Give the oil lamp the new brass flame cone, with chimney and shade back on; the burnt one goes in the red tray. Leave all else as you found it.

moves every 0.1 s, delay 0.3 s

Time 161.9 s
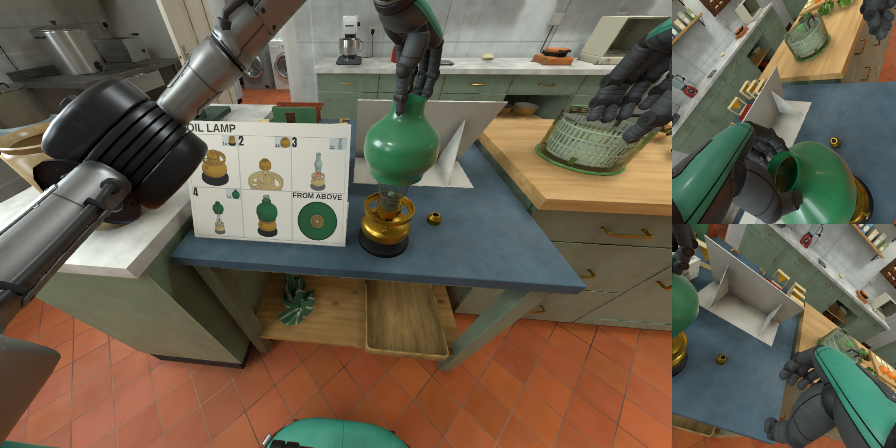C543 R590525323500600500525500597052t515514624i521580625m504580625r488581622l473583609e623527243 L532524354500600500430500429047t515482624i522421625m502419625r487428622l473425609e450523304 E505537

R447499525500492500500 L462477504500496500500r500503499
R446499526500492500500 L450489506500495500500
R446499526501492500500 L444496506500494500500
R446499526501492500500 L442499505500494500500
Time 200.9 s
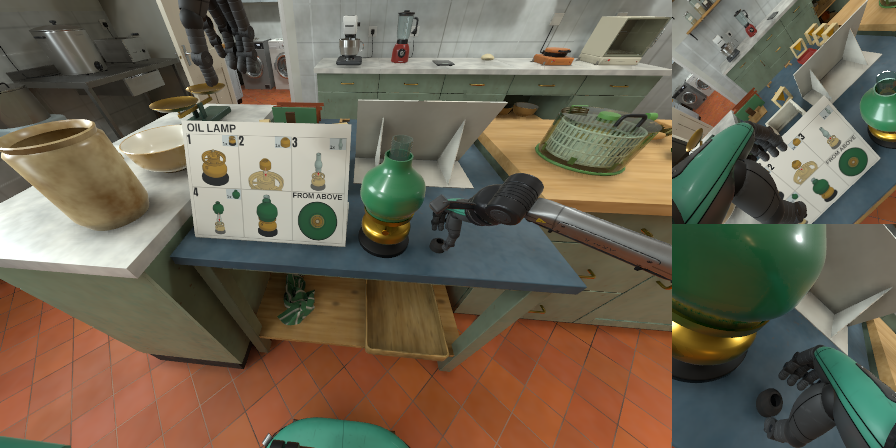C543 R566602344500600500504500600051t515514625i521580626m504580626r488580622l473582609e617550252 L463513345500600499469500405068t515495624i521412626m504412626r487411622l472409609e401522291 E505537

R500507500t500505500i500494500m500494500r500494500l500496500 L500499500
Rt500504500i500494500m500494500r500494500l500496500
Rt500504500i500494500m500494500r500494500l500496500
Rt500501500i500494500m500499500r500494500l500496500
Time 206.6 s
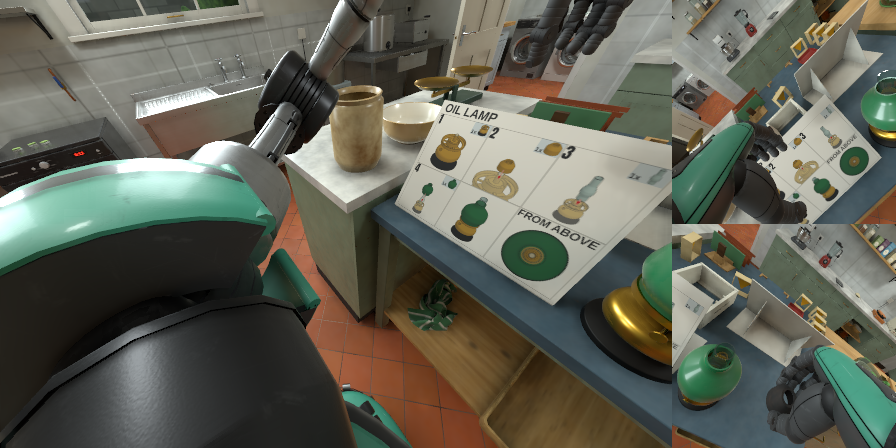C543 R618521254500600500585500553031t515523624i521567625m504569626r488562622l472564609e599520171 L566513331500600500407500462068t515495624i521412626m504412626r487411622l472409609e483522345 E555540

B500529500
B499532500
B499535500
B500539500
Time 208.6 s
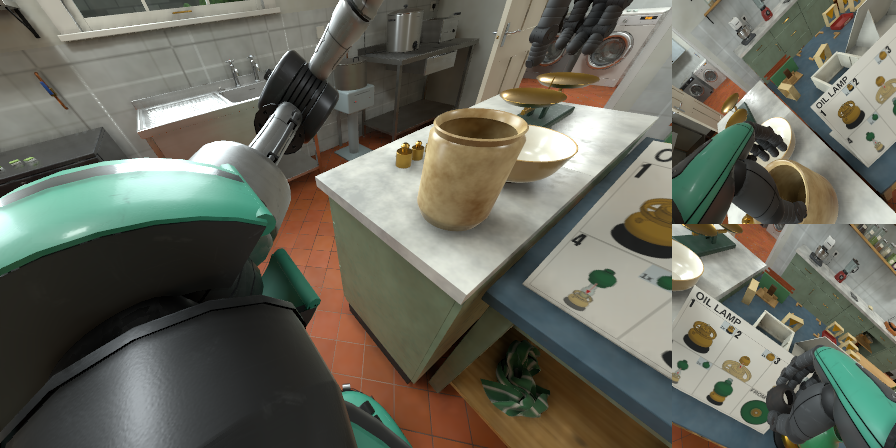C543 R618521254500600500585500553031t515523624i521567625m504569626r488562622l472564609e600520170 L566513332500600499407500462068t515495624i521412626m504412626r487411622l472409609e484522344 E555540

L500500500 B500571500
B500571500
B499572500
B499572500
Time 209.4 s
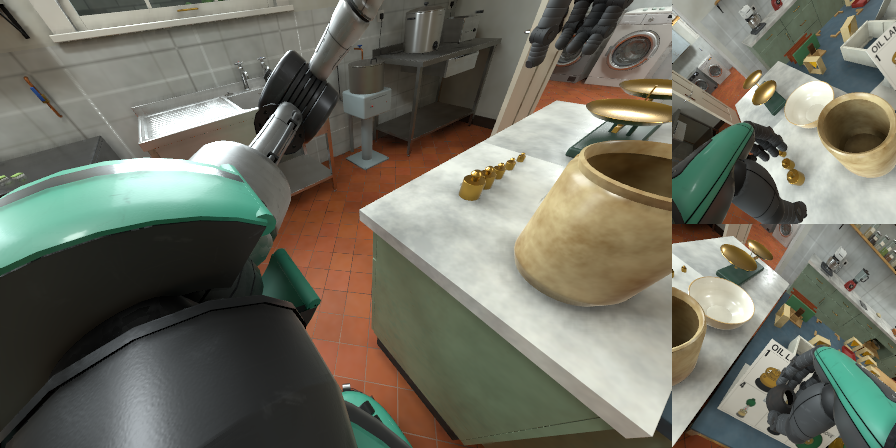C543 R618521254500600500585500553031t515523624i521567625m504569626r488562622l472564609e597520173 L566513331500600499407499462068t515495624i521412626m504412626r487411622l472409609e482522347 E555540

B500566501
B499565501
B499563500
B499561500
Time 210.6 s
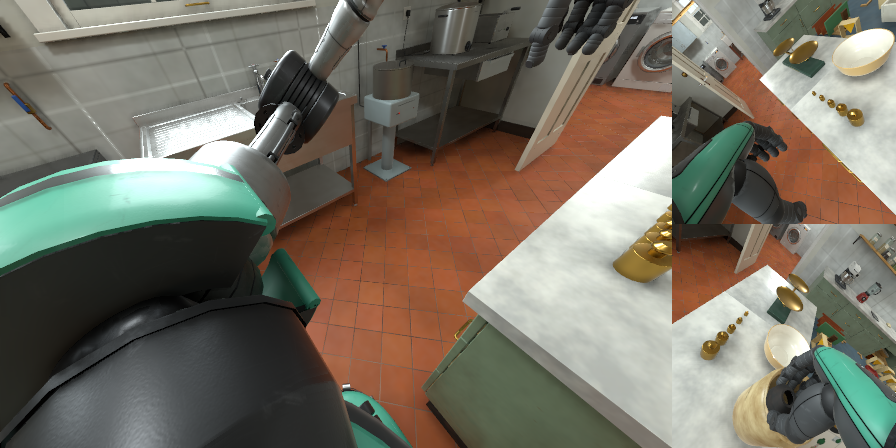C543 R618521254500600500585500553031t515523624i521567625m504569626r488562622l472564609e600520170 L566513331500600499407500462068t515495624i521412626m504412626r487411622l472409609e484522343 E555540

B499537500
B500533501
B500529500
B500525500
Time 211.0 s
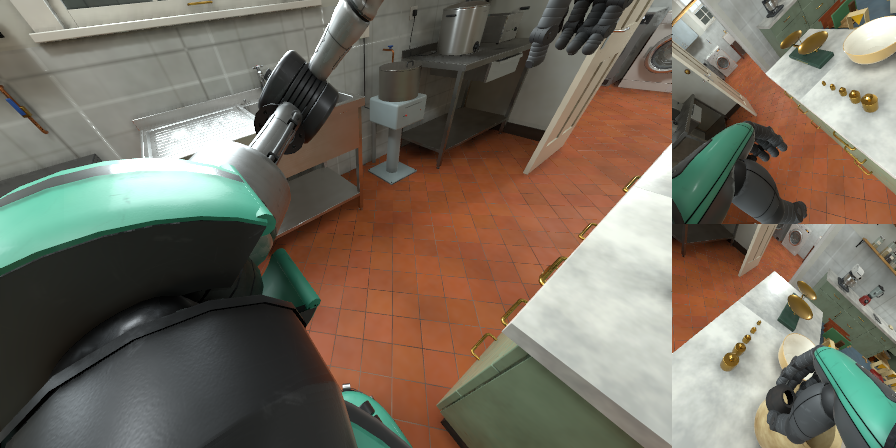C543 R618521254500600500585500553031t515523624i521567625m504569626r488562622l472564609e600520170 L566513331500600499407500462068t515495624i521412626m504412626r487411622l472409609e484522343 E555540

B500522500
L501500498501500500500 B500518500
B500515500
B499511500
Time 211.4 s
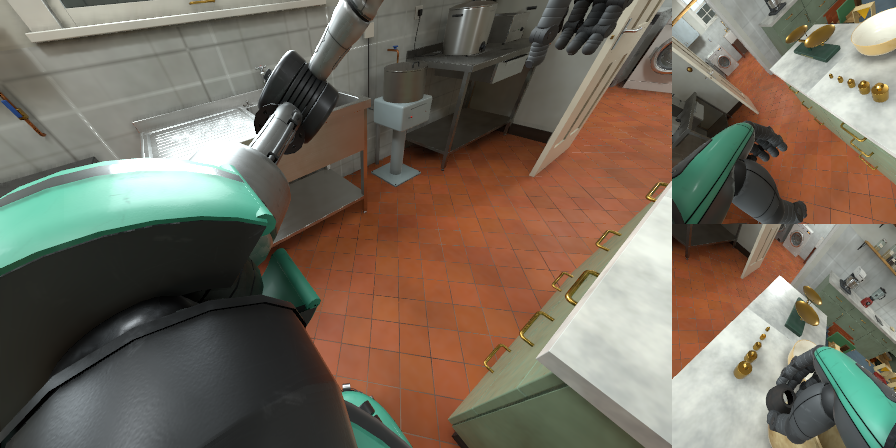C543 R618521254500600500585500553031t515523624i521567625m504569626r488562622l472564609e600520170 L566513331500600499407500462068t515495624i521412626m504412626r487411622l472409609e484522343 E555540

L500499499 B500507500
hold
B500502497
B500505491
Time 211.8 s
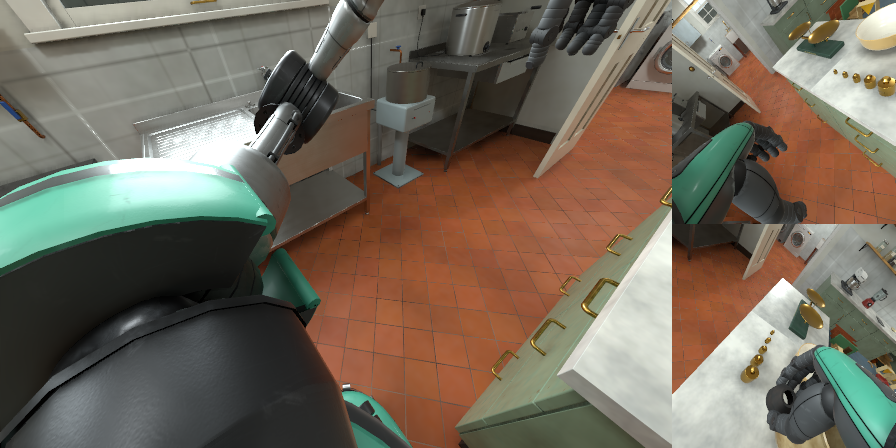C543 R618521254500600500585500553031t515523624i521567625m504569626r488562622l472564609e600520170 L566513331500600500407500462068t515495624i521412626m504412626r487411622l472409609e484522343 E555540

Rt500519495m501491496 B500510483
B500515476
B500519470
B501523463
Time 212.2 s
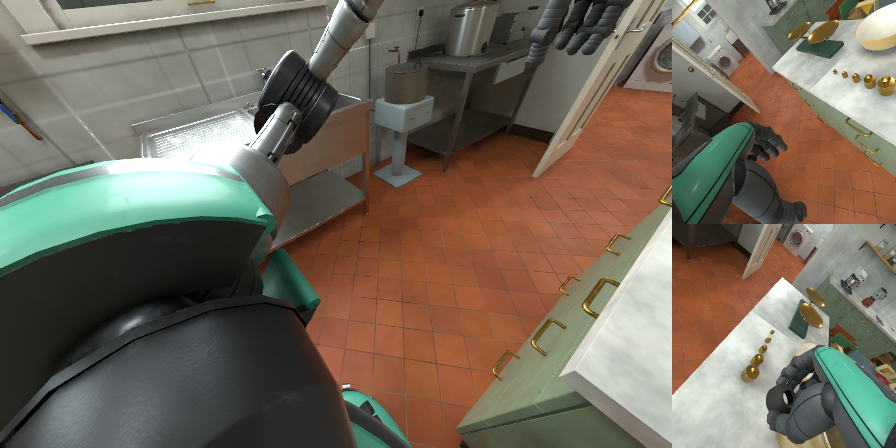C543 R618521254500600500585500553031t515523624i521567625m504569626r488562622l472564609e599520170 L566513332500600500407500462068t515495624i521412626m504412626r487411622l472409609e484522344 E555540

B501527456
B502530450
B502534444
B502538439
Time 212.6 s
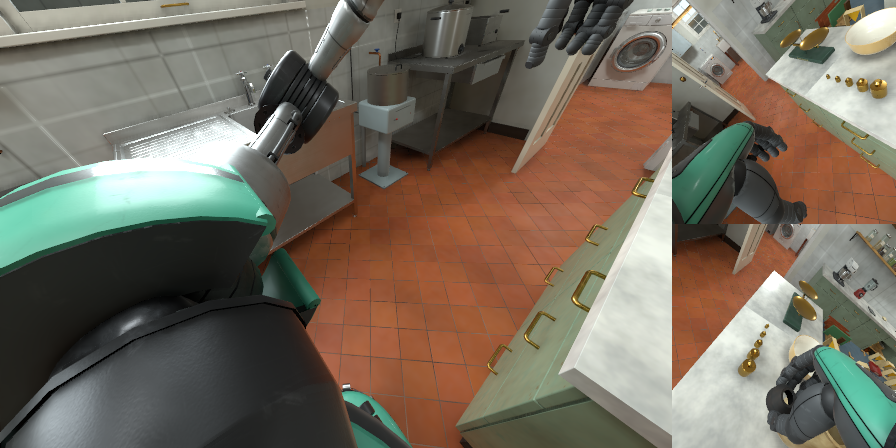C543 R618521254500600500585500553031t515522624i521567625m504569625r488562622l472564609e598520169 L566513332500600500407500462068t515495624i521412626m504412626r487411622l472409609e485522345 E555540

B502541433
B503543429
B503546424
B503549421
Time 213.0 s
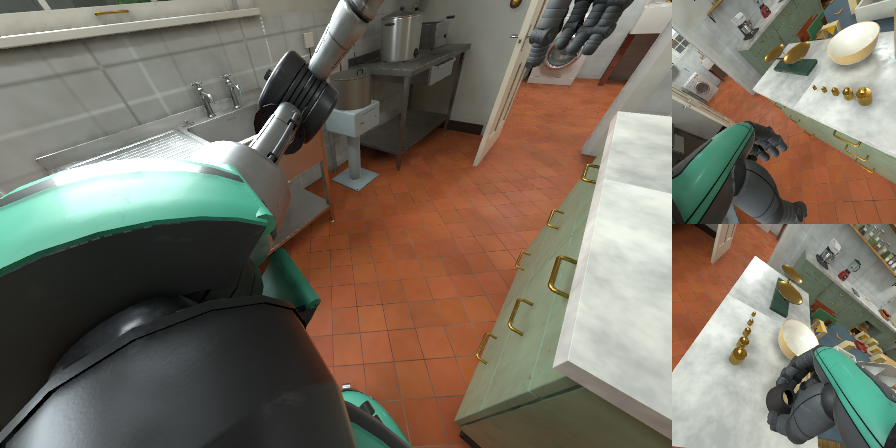C543 R618521254500600500585500553031t515522624i521567625m504569625r488562622l472564609e599520170 L566513331500600500407500462068t515495624i521412626m504412626r487411622l472409609e484522344 E555540

B504551417
Rt502519495m500491497 B504552415
B504553413
B504554412
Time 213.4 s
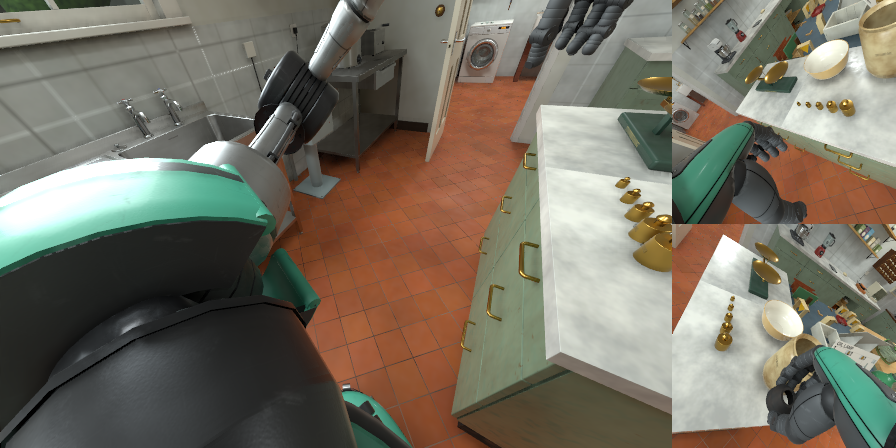C543 R618521254500600500585500553031t515522624i521567625m504569625r488562622l472564609e600520170 L566513332500600500407500462068t515495624i521412626m504412626r487411622l472409609e484522344 E555540

B505555410
B505555410
B505555410
B504554411
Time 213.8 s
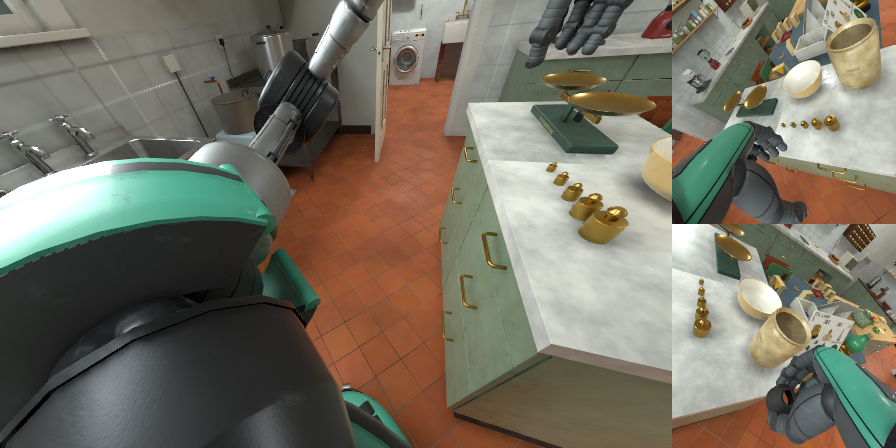C543 R618521254500600500585500553031t515523624i521567625m504569625r488562622l472564609e600520170 L566513332500600500407500462068t515495624i521412626m504412626r487411622l472409609e484522344 E555540

B504553412
B504552414
B504551417
B504549420
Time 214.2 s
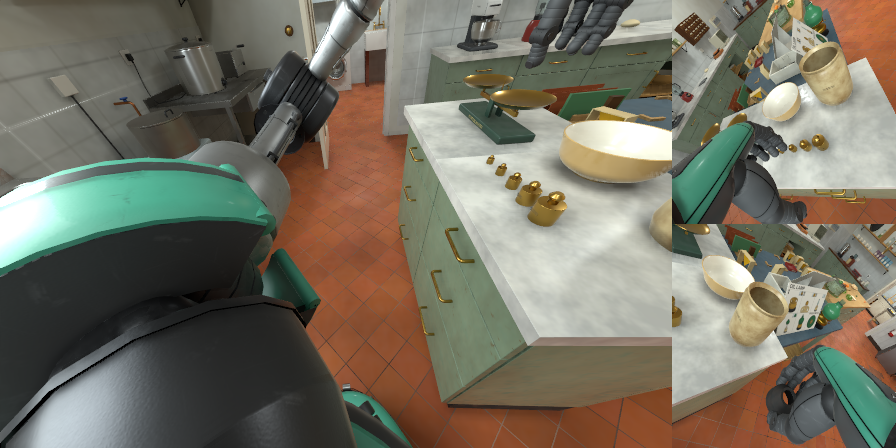C543 R618521254500600500585500553031t515523624i521567625m504569625r488562622l472564609e597520169 L566513332500600500407500462068t515495624i521412626m504412626r487411622l472409609e487522346 E555540

B503547424
B503545427
B502542432
B503538437
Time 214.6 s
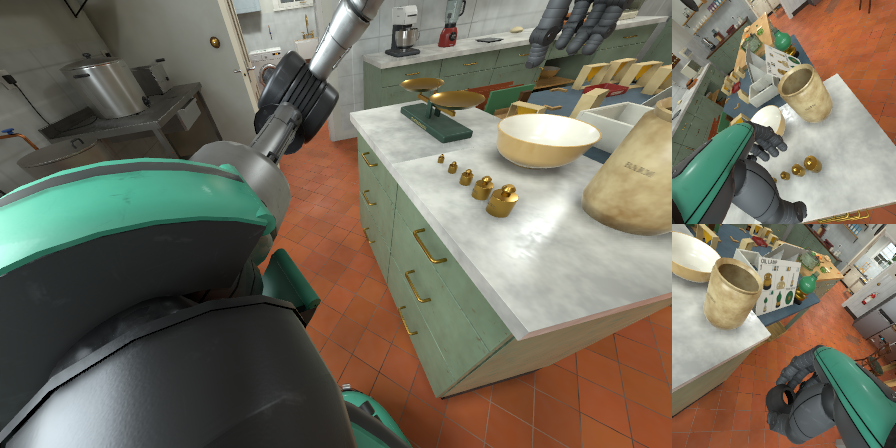C543 R618521254500600500585500553031t515523624i521567625m504569625r488562622l472564609e597520169 L566513332500600500407500462068t515495624i521412626m504412626r487411622l472409609e486522346 E555540

B502535443
B502532448
B501528454
B501524461
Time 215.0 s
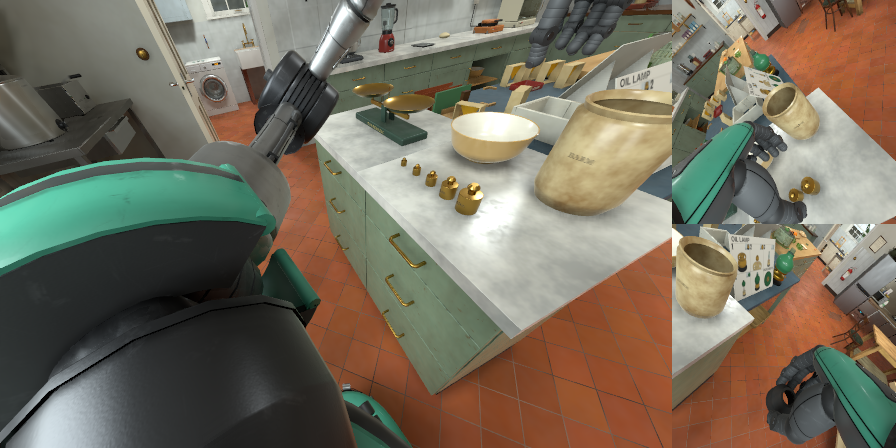C543 R618521254500600500585500553031t515523624i521567625m504569625r488562622l472564609e598520169 L566513332500600500407500462068t515495624i521412626m504412626r487411622l472409609e486522345 E555540

B500520468
B500516474
B500511481
B500507488
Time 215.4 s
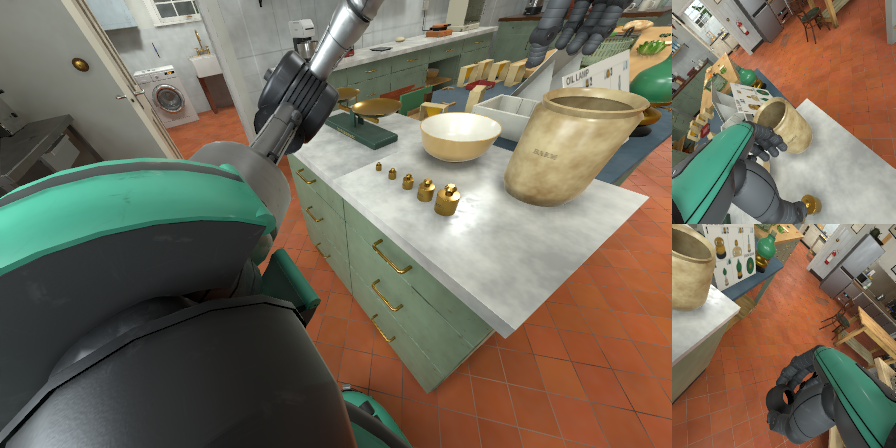C543 R618521254500600500585500553031t515523624i521567625m504569625r488562622l472564609e600520170 L566513332500600500407500462068t515495624i521412626m504412626r487411622l472409609e484522343 E555540

hold
B500503499
L500499499 B500505501
B500508500
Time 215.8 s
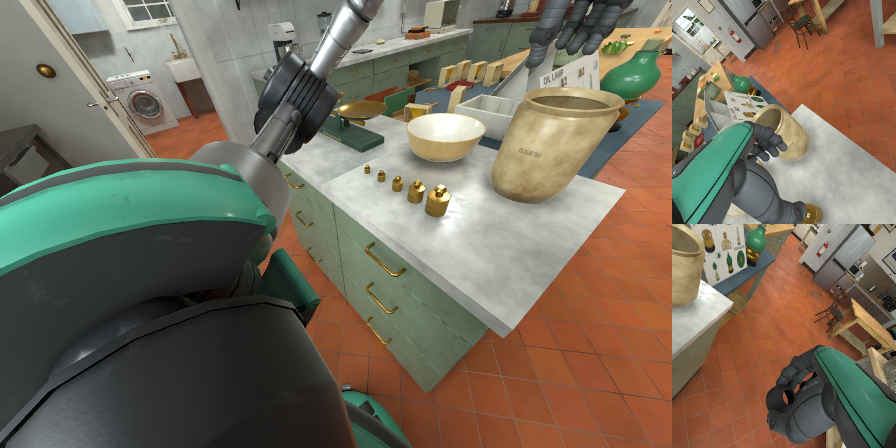C543 R618521254500600500585500553031t515523624i521567625m504569625r488562622l472564609e600520170 L566513332500600500407500462068t515495624i521412626m504412626r487411622l472409609e484522344 E555540

B500511500
B500516500
B500519500
B500522500
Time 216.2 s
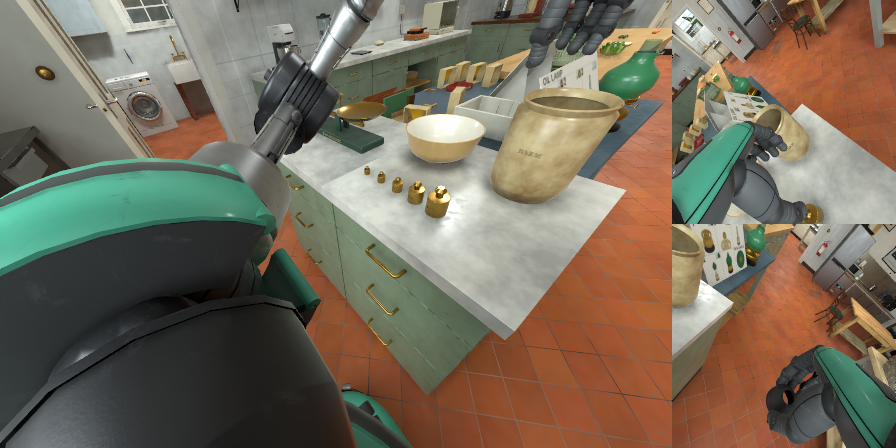C543 R618521254500600500585500553031t515523624i521567625m504569625r488562622l472564609e599520170 L566513331500600500407500462068t515495624i521412626m504412626r487411622l472409609e484522344 E555540

B500526500
B500530500
B500532500
B500535500
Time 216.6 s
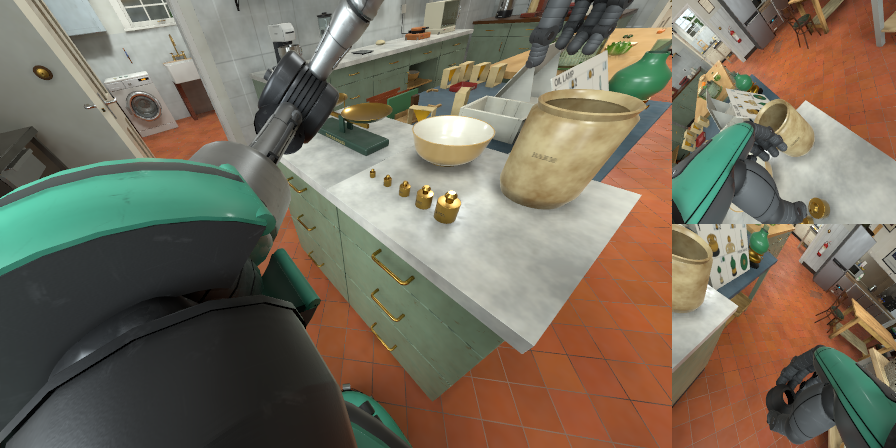C543 R618521254500600500585500553031t515523624i521567625m504569625r488562622l472564609e600520170 L566513331500600500407500462068t515495624i521412626m504412626r487411622l472409609e484522344 E555540

B500539500
B500542500
B500544500
Rt500519496m501492498 B500547499
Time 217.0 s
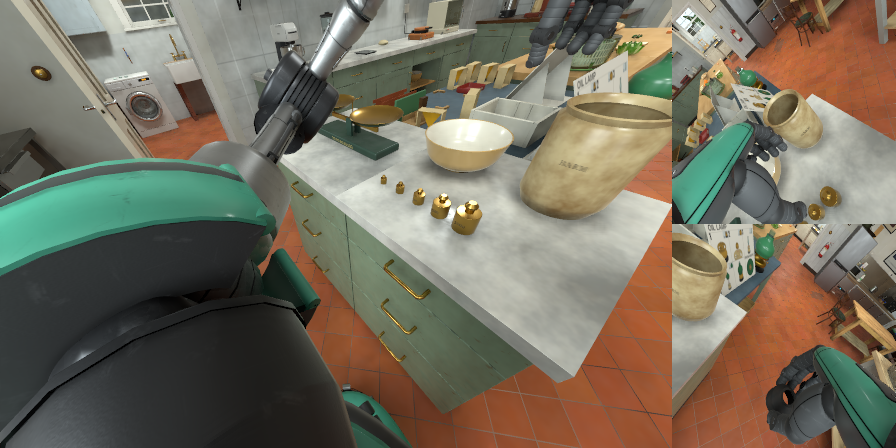C543 R618521254500600500585500553031t515523624i521567625m504569625r488562622l472564609e600520170 L566513331500600500407500462068t515495624i521412626m504412626r487411622l472409609e484522344 E555540

B500550499
B500553500
B500555500
B500557499
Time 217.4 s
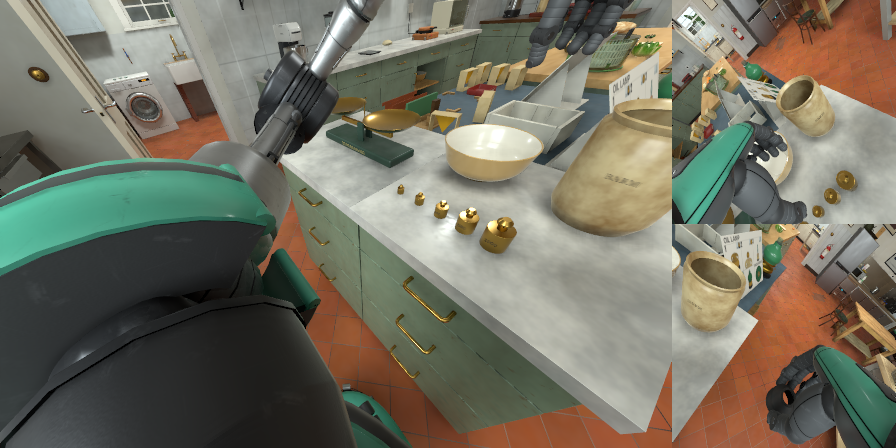C543 R618521254500600500585500553031t515522624i521567625m504569625r488562622l472564609e600520170 L566513331500600500407500462068t515495624i521412626m504412626r487411622l472409609e484522344 E555540

B500559499
B500561500
B500563500
B500565500
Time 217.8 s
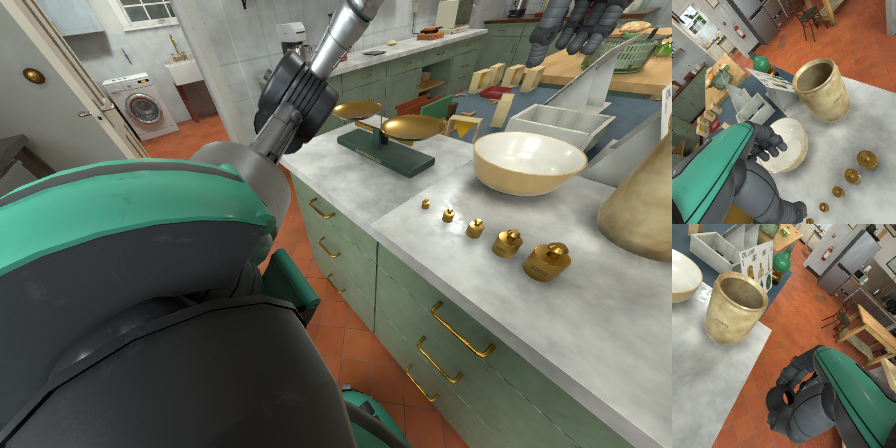C543 R618521254500600500585500553031t514522624i521567625m505569626r488562622l472564609e600520170 L566513331500600500407500462068t515495624i521412626m504412626r487411622l472409609e484522344 E555540

B500567499
B500568499
Rt502519495m500491497 B500569500
B500570500
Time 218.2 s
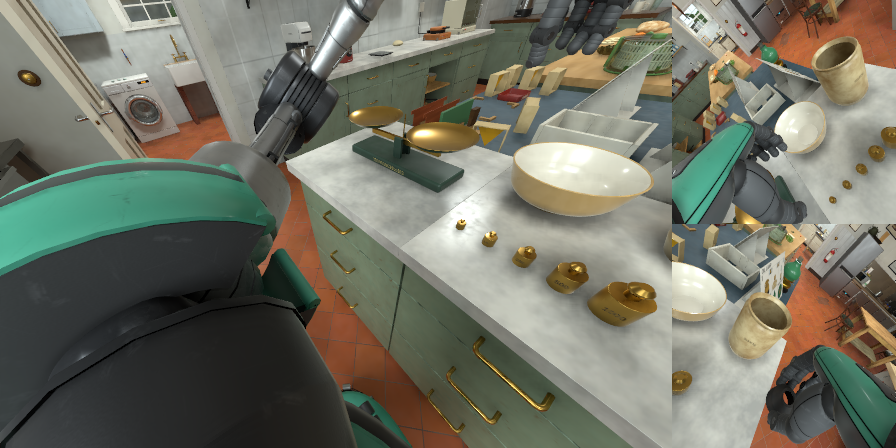C543 R618521254500600500585500553031t514522624i521567625m505569626r488562622l472564609e598520173 L566513331500600500407500462068t515495624i521412626m504412626r487411622l472409609e482522347 E555540

B500571499
B500572499
B500572500
B500572500
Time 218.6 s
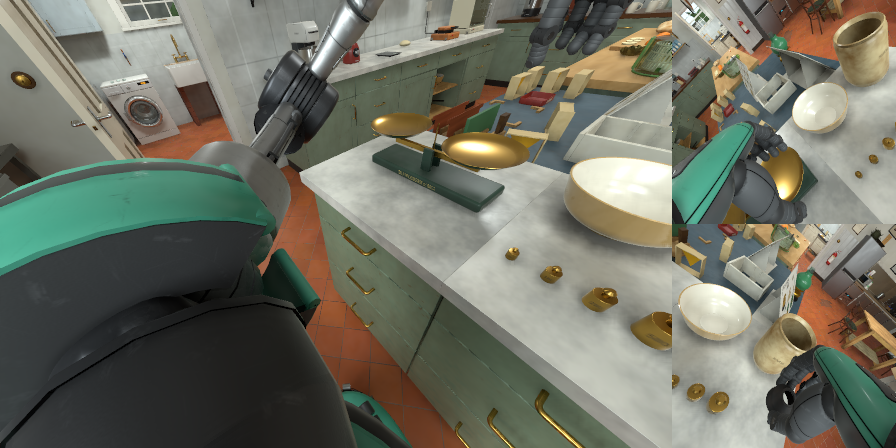C543 R618521254500600500585500553031t515523624i521567625m504569626r488562622l472564609e600520170 L566513331500600500407500462068t515495624i521412626m504412626r487411622l472409609e484522344 E555540

B500573500
B500573499
B501573499
B500572499
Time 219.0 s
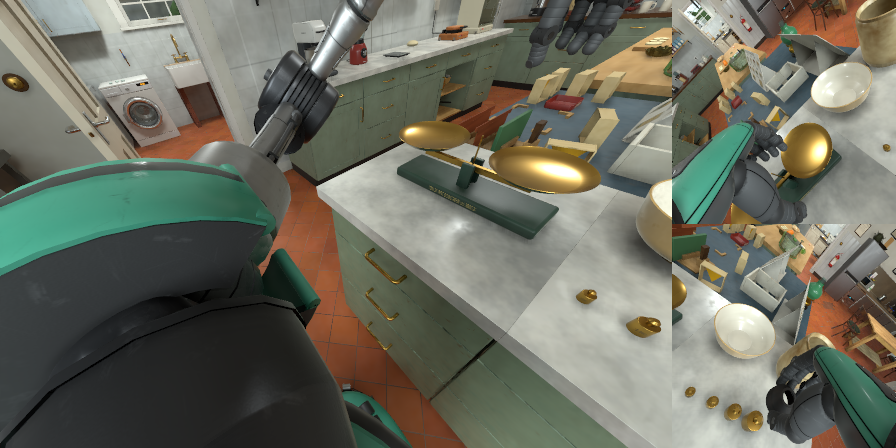C543 R618521254500600500585500553031t515523624i521567625m504569625r488562622l472564609e600520170 L566513331500600500407500462068t515495624i521412626m504412626r487411622l472409609e484522344 E555540

B500572500
B500571500
B500570500
B500569499
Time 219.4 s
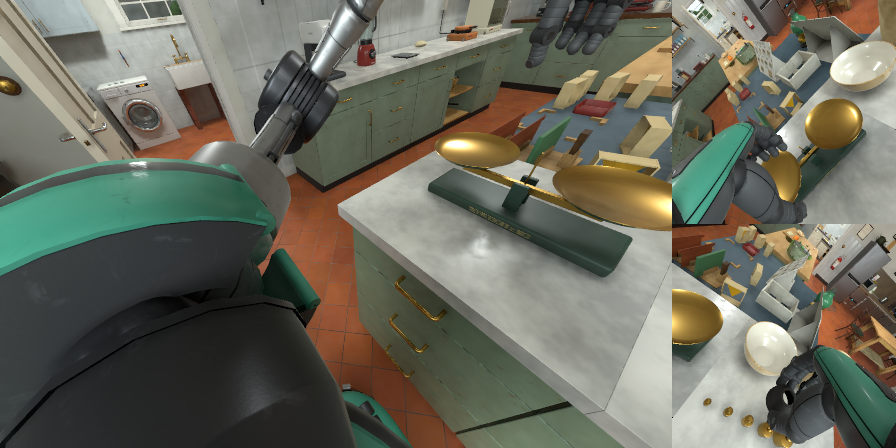C543 R618521254500600500585500553031t515523624i521567625m504569625r488562622l472564609e600520170 L566513331500600500407500462068t515495624i521412626m504412626r487411622l472409609e484522344 E555540

B500568499
B500567499
B500565500
B500563500
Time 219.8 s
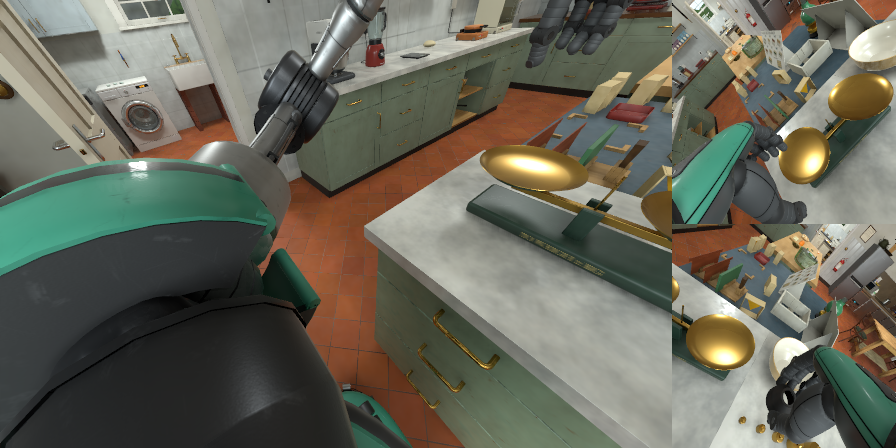C543 R618521254500600500585500553031t515523624i521567625m504569625r488562622l472564609e600520170 L566513331500600500407500462068t515495624i521412626m504412626r487411622l472409609e484522344 E555540

B500561500
B500560499
B500558499
B500555500
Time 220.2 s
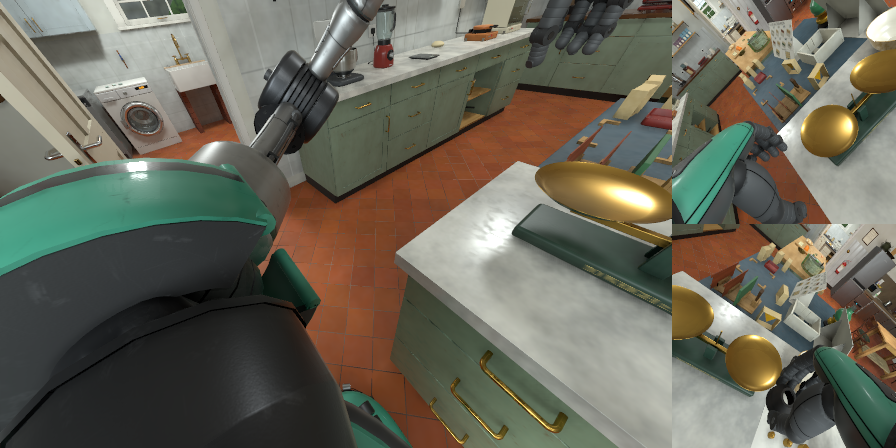C543 R618521254500600500585500553031t515523624i521567625m504569625r488562622l472564609e600520170 L566513331500600500407500462068t515495624i521412626m504412626r487411622l472409609e484522344 E555540

B500553500
B500551500
B500548499
B500544500
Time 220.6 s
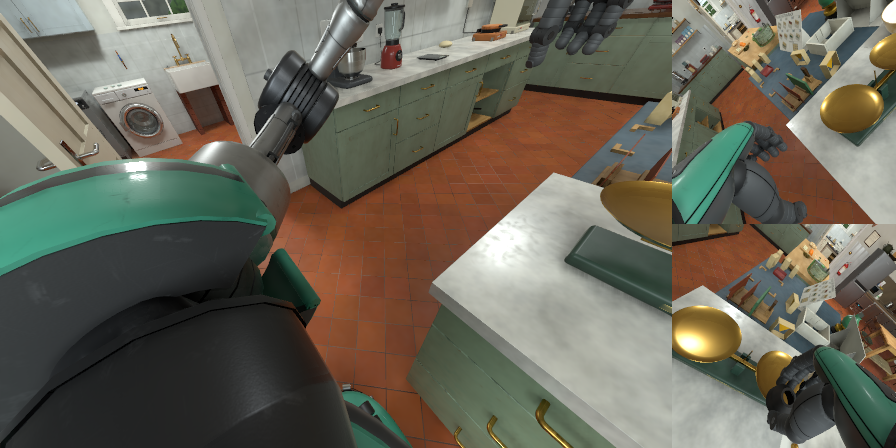C543 R618521254500600500585500553031t515523624i521567625m504569625r488562622l472564609e600520170 L566513331500600500407500462068t515495624i521412626m504412626r487411622l472409609e484522343 E555540

B500542500
B500539500
B500536499
B500533500
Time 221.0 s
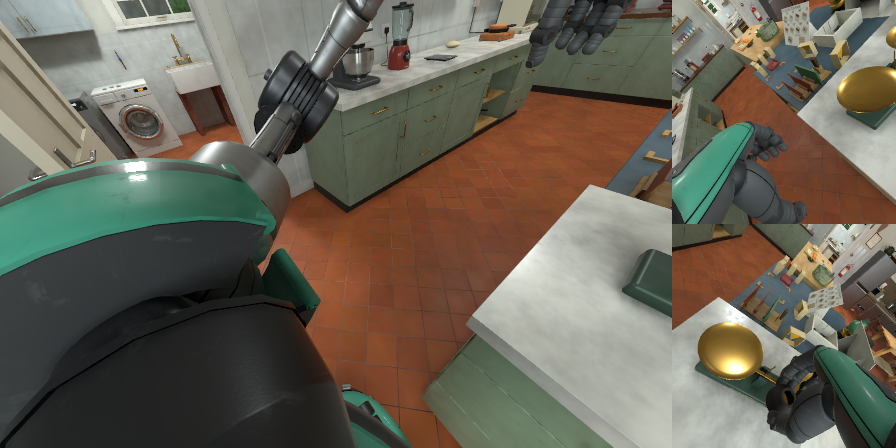C543 R618521254500600500585500553031t515523624i521567625m504569625r488562622l472564609e599520171 L566513331500600500407500462068t515495624i521412626m504412626r487411622l472409609e483522345 E555540

Rt503519495 B500530500
B500527500
B500523500
B500520500
